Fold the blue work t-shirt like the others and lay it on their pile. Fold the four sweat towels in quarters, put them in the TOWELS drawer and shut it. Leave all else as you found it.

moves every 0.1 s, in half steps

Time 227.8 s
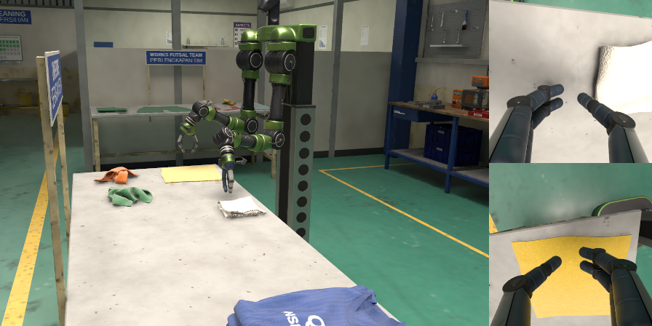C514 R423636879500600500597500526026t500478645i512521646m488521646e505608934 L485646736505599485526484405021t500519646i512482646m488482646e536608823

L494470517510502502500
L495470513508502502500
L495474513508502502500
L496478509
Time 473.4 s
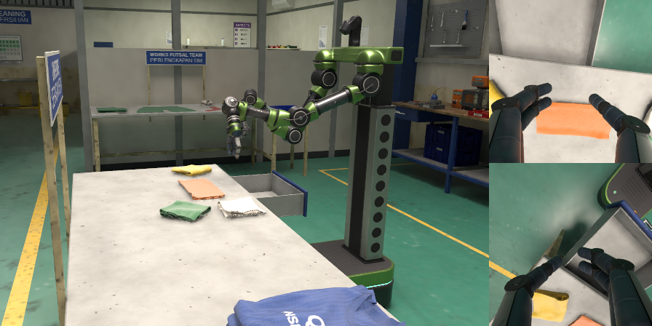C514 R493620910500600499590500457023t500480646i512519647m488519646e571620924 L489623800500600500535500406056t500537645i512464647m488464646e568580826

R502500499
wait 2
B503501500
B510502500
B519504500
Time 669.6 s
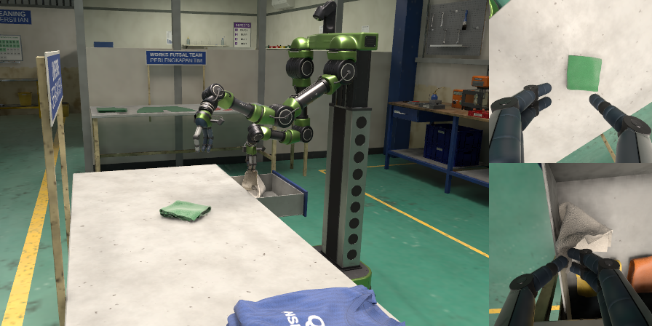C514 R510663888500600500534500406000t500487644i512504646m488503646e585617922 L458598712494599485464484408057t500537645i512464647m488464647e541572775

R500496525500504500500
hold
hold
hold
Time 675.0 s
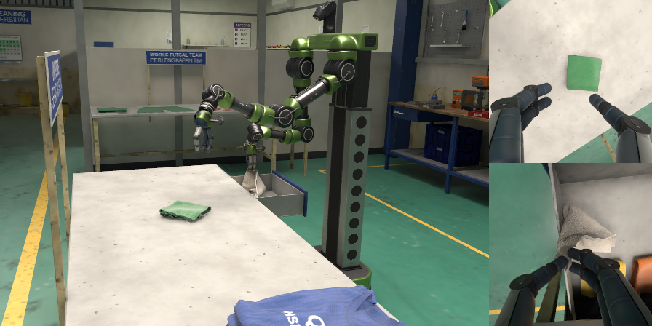C514 R510663890500600500532500405000t500487644i512504646m488503646e586617922 L458598712494599485464484408057t500537645i512464647m488464647e541572775

R521506489500498500500
R527510484
R529512482500496500500
R527514482
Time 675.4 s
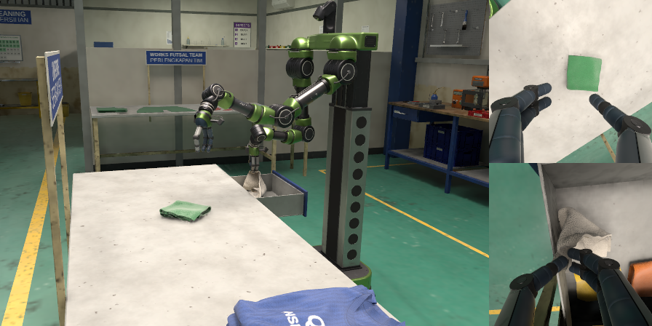C514 R514665887500600500534500406000t500487644i512504646m488502646e587617924 L458598712494599485464484408057t500537645i512464647m488464647e541572775

R523514481
R520514478498498500500
R516516477498496500500
R514518477
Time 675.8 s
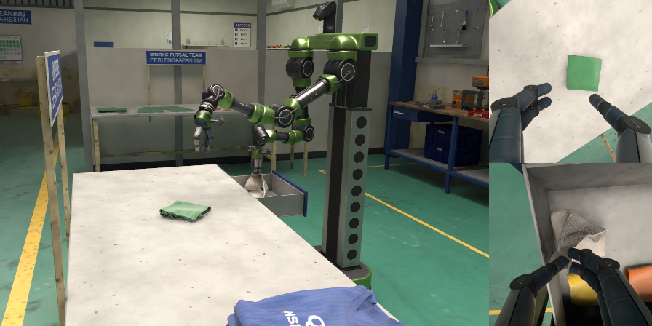C514 R517668883500600500535500406000t500487644i512504646m488502646e587617925 L458598712494599485464484408057t500537645i512464647m488464647e541572775

R510518476
R510518476500498500500
R510520476
R510522476500496500500
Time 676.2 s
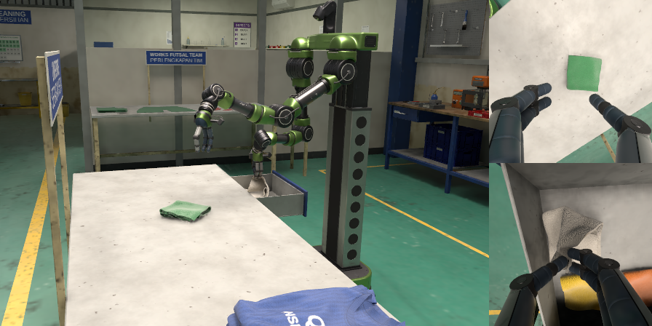C514 R519671879500600500537500407000t500487644i512504646m488502646e586617924 L458598712494599485464484408057t500537645i512464647m488464647e541572775

R510524476
R509524478498496500500
R509520480
R508516485
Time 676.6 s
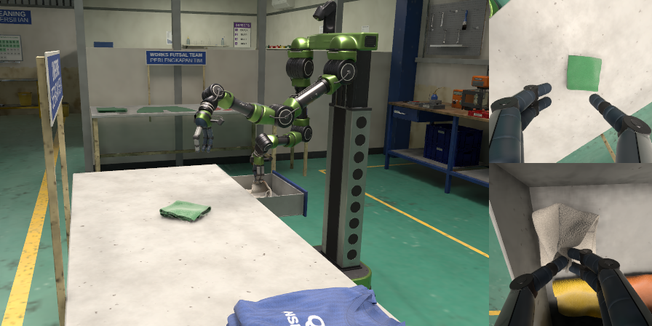C514 R520675875500600500538500408000t500487644i512504646m488502646e584617924 L458598712494599485464484408057t500537645i512464647m488464647e541572775

R504510491
hold
hold
hold
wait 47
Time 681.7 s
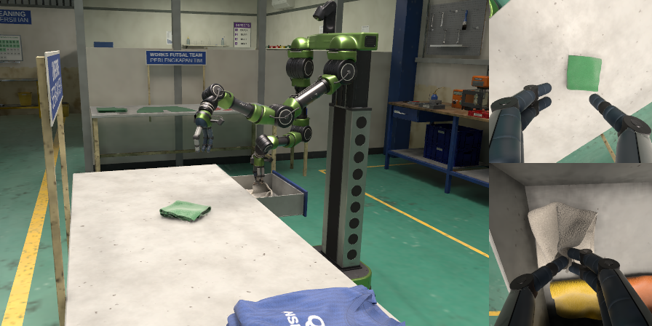C514 R520676874500600500538499408000t500487644i512504646m488502646e584617923 L458598712494599485464484408057t500537645i512464647m488464647e541572775

R493498503
R486498507501502502500
R477496511501504502500
R472496514500506500500
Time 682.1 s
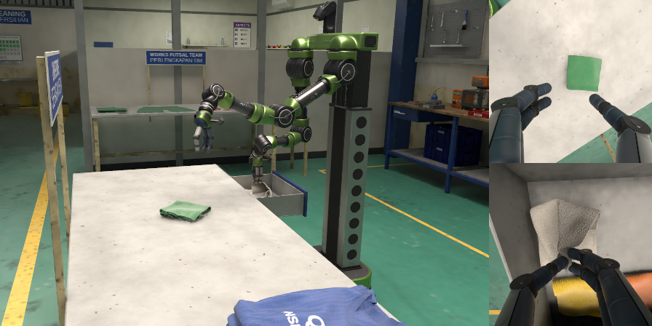C514 R518676875499600500537500407000t500487644i512504646m488502646e583617922 L458598712494599485464484408057t500537645i512464647m488464647e541572775

R470496515500506500500
R468496515500506500500
R470496515500506500500
R470494515500508502500
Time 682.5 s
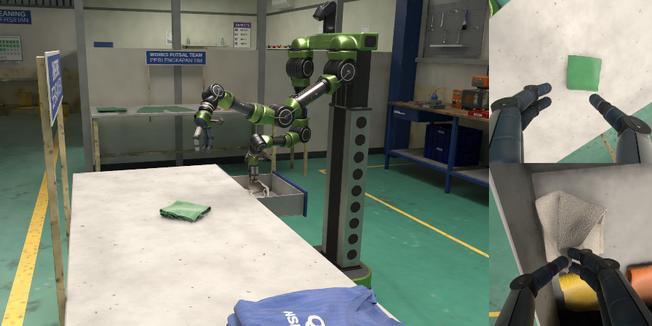C514 R512676877500600500534500406000t500487644i512504646m488502646e582617920 L458598712494599485464484408057t500537645i512464647m488464647e541572775

R471494518500508502500
R471494520
R475494519500506500500
R480496516
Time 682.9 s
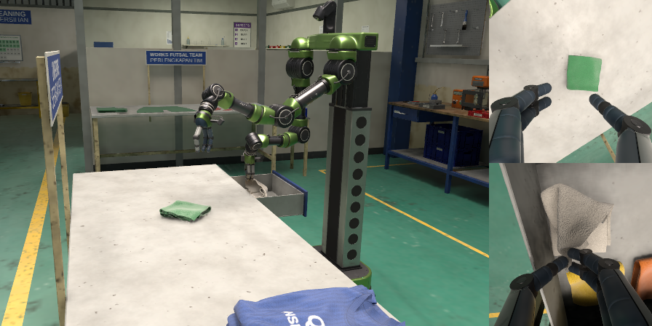C514 R507675880500600500530500405000t500488644i512504646m488502646e580618918 L458598712494599485464484408057t500537645i512464647m488464647e541572775

R487496509502504500500
hold
R500498502
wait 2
R501494504
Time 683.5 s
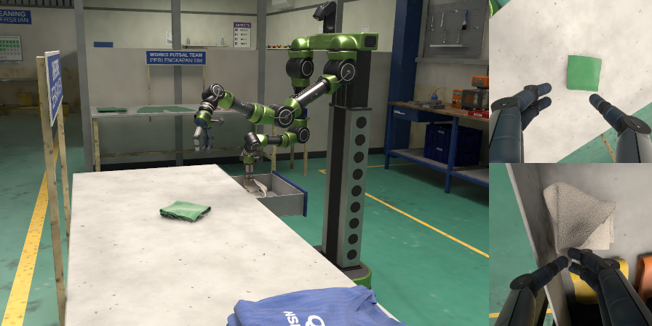C514 R506675881500600501529501404000t500488644i512504646m488502646e579618917 L458598712494599485464484408057t500537645i512464647m488464647e541572775

R500488508500498500500
R501480515502494500500
R500476516504492501500
R499474520504492501500
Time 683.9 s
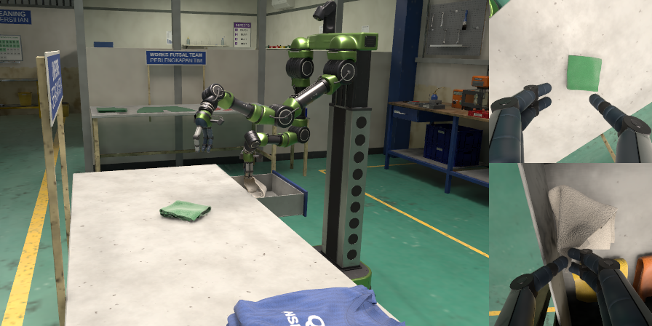C514 R506672883499600501532501405000t500488644i512505647m488502646e580618918 L458598712494599485464484408057t500537645i512464647m488464647e541572775

R499474520503492503500
R499474522503492503500
R499474522503492503500
R498476524506492501500
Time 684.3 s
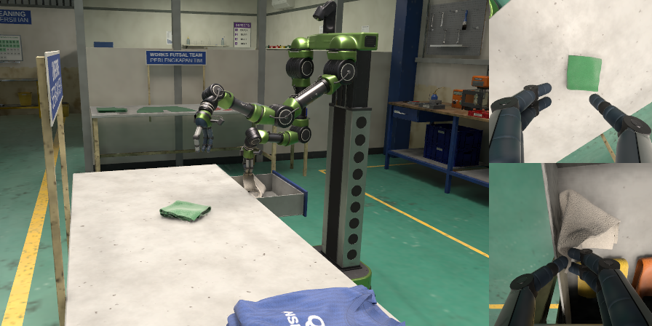C514 R505667886498600503536504407000t500488644i512505647m488501645e582617919 L458598712494599485464484408057t500537645i512464647m488464647e541572775

R498478524506492501500
R497480520
R498484518504496501500
hold
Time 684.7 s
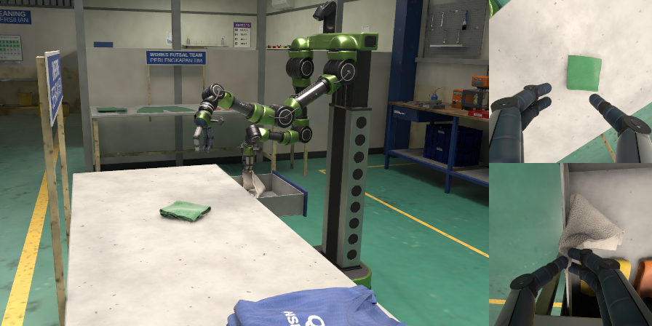C514 R505664890497600506539507408000t500488644i512505647m488501645e584617920 L458598712494599485464484408057t500537645i512464647m488464647e541572775

hold
hold
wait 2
R498504500500498502500
R497510497
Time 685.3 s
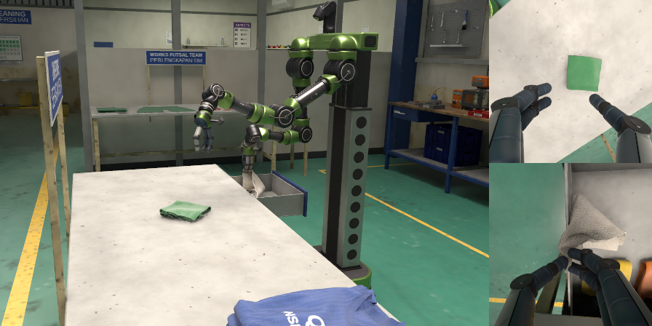C514 R504664890497600507540507409000t500488644i512505647m488501645e584617920 L458598712494599485464484408057t500537645i512464647m488464647e541572775

R495518495501498502500
R494522490504498501500
R496526489506498501500
R497526487505498503500
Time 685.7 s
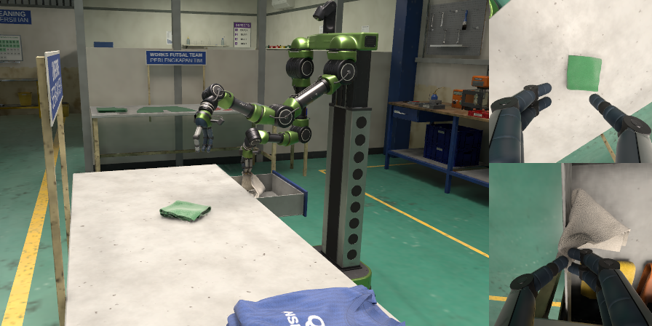C514 R503668889496599509541510409000t500488644i512505647m488501645e582617920 L458598712494599485464484408057t500537645i512464647m488464647e541572775

R502524484
R502524482503500503500
R505524479
R506528477502500500500
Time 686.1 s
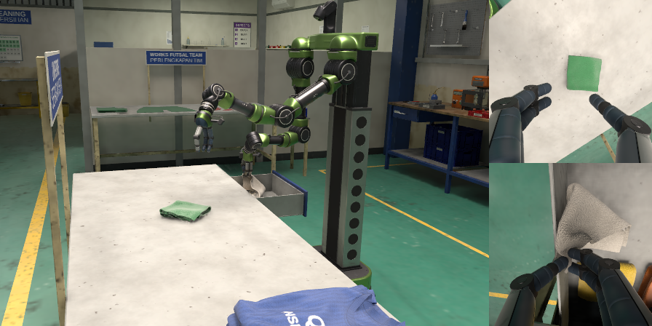C514 R504672885494599512541513410000t500488644i512505647m488501645e581617918 L458598712494599485464484408057t500537645i512464647m488464647e541572775

R507530479502500500500
R507524479
R509520480502502500500
R509520480 L503496503
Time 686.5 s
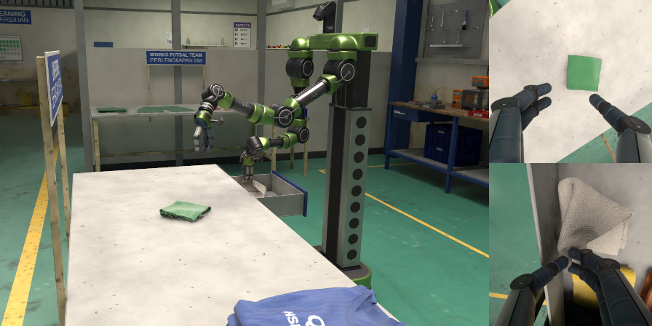C514 R504676881494599513541514410000t500488644i512505647m488501645e579618917 L458598712494599485464484408057t500537645i512464647m488464647e541572775

R509520480502504500500
R509522480
R509522480500504502500
R509522480500504500500
